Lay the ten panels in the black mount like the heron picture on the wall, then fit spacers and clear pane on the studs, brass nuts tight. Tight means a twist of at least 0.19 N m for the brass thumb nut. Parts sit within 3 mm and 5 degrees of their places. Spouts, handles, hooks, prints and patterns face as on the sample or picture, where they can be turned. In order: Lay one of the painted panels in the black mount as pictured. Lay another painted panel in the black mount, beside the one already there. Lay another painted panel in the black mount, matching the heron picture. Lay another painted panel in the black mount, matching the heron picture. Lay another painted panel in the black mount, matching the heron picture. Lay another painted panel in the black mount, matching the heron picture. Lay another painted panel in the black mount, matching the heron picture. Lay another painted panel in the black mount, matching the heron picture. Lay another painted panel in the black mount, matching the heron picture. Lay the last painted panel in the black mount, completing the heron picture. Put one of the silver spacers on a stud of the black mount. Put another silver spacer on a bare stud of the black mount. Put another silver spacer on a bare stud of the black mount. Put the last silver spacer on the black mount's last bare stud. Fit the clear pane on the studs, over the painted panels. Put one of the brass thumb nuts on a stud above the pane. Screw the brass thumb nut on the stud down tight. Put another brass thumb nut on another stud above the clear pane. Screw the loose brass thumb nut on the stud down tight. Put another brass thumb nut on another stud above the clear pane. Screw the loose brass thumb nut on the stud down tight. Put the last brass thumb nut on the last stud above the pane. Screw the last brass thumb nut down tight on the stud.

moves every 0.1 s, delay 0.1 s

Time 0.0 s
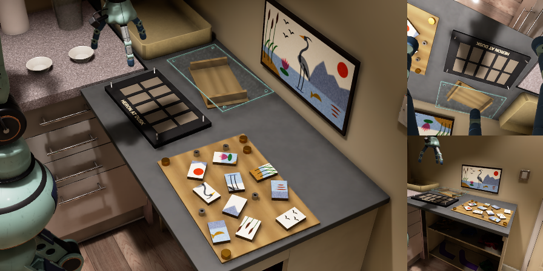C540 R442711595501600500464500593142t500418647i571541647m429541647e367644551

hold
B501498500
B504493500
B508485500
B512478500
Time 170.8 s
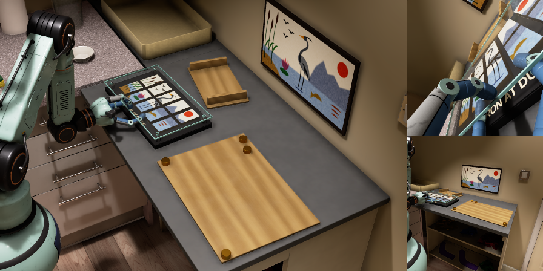C540 R442778624583498555501600502075t500520624i545535646m454537646e398693583

R500502501
R500502500
hold
hold
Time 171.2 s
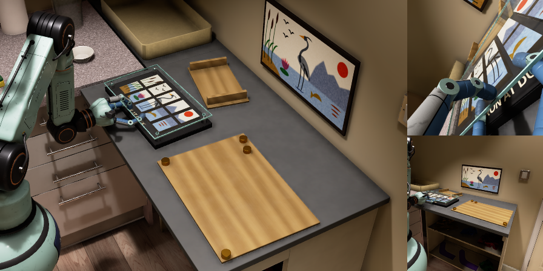C540 R442778624583497555502600502074t500520624i545534646m455537646e398694583

R500500500
R500499500
hold
R501499500i499485500
R501500500t500510486
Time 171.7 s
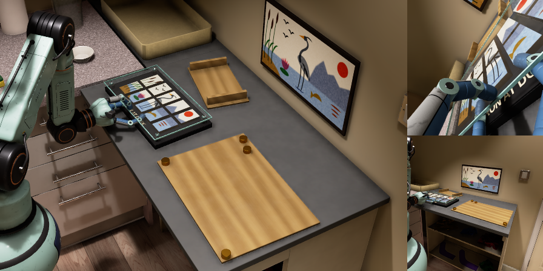C540 R442778624583498555501600502076t500521623i545536646m454537646e398693583

R501501500
hold
hold
Rt500482518i510506500m490506500
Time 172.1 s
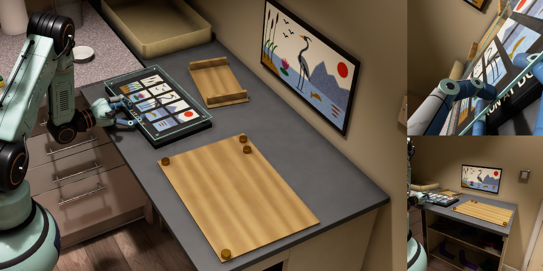C540 R442778624583498555501600502075t500520624i545535646m454537646e398694583

Rt500474523i512507499m488507499
Rt500475520i515508498m485509497
R501501501t500484507i518507497m485507496
Rt500487503i519503497m487502497
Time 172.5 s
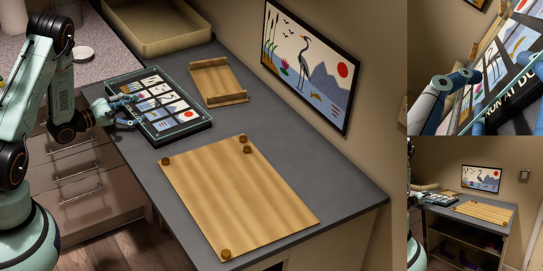C540 R442778624583497555501600503073t500498644i550538646m445540646e398694583

Rt500486502i517501497m493498499
Rt500481504i509498498m503493501
Rt500479503i497496500m506494501
Rt500478503i492497501m505495501
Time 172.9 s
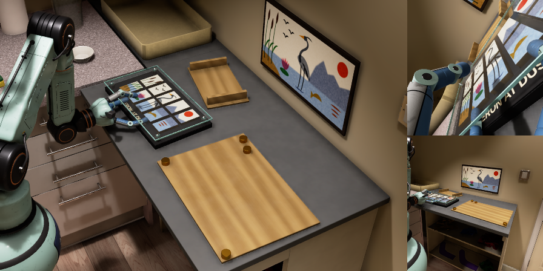C540 R442778624583497555501600503099t500478649i566537644m437538645e398694583

hold
hold
hold
hold
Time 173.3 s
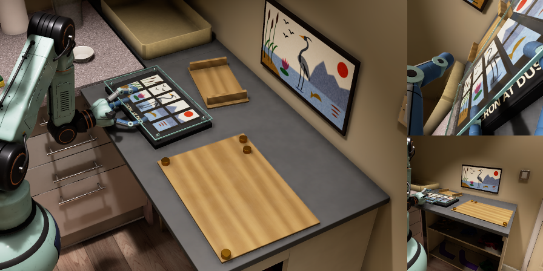C540 R442778624583497555502600503106t500459651i561536645m439536645e398694584

hold
hold
R496499497500500500500
R492499494
R489499493500500501500t500495499m502497500
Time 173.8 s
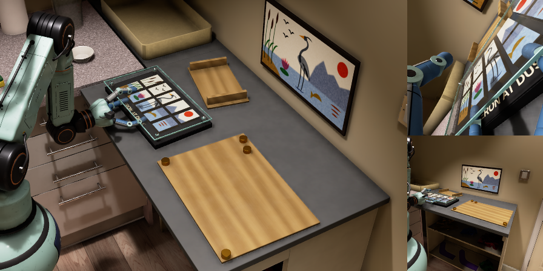C540 R441778623583497555502600502104t500459651i559536645m439536645e397694584

R488499492499500502500i499498500
R487500491498500503500i498498500m502496500
R488500491498500503500t500499500i497497500m502495500
R488499492498500504500
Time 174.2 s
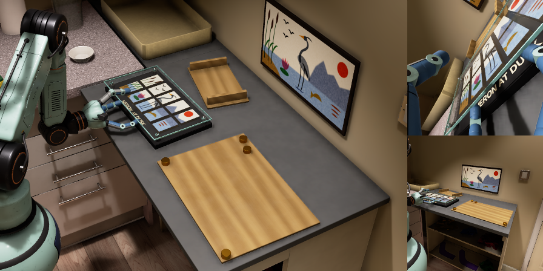C540 R436778619583501555498600500105t500455650i558535645m441534645e394692584

R490497493498500504500i497497500
R494498496498500503500t500502500
R498500499t500505498m501499500
Rt500507497
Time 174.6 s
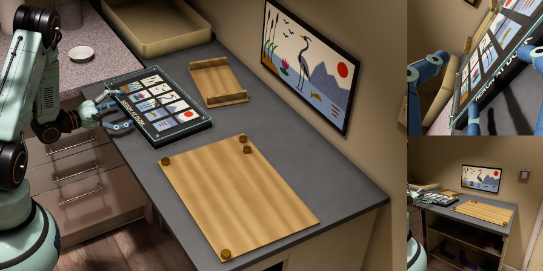C540 R432778617583507555494600498100t500456650i555532645m442531645e390688582

Rt500506497
Rt500508498i495497501m506499501
R501495501499500502500t500514499i487492501m515494501
R503488502497501504500m514494501
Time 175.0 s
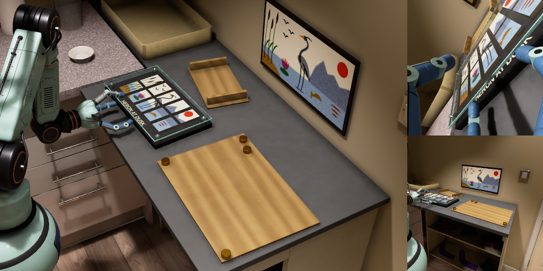C540 R433777617583508555492600497084t500468647i550529646m448529646e390686581

R510476499494504507500t500506500i489493501m512494501
R517464495492506510500t500503500i489493500m511494500
R528465486492510509500i490494500m511494500
R540475476492516506500i490494500m510494500
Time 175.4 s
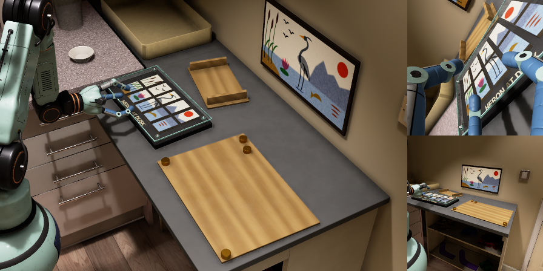C540 R438766616585521548482598490059t500475647i538522646m462522647e391671568

R546485470493520503500i490494500m510494500
R547493466494521501500i490494500m510494500
R545496462494522500500i490494500m510494500
R542496458495523500500t500505498i495497498m505497498
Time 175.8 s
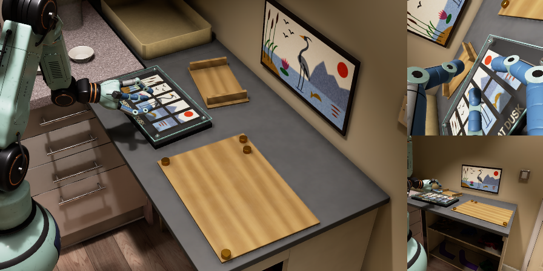C540 R458761601594529520474595486041t500476647i526515647m473515647e396663556

R539497455495523502500t500501500i501500500m500501500
R537498453495524503500t500504499i495497498m505497498
R534498450495525504500t500509497i486492495m514492495
R530499449495525505500t500498501i501501501m499500501
